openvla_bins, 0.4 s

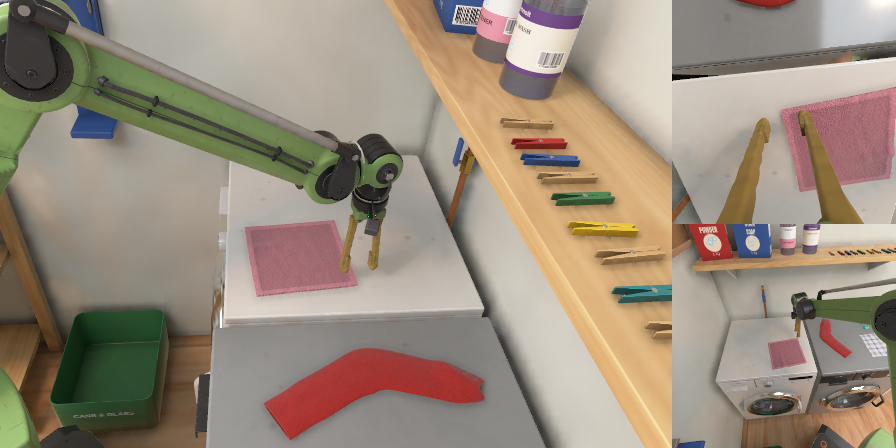R 48 81 1118, -10 76 64, -97 8 -24, 44. Camera 1690, 10 -76 -64

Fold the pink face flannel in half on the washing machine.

121 151 155 129 128 128 88
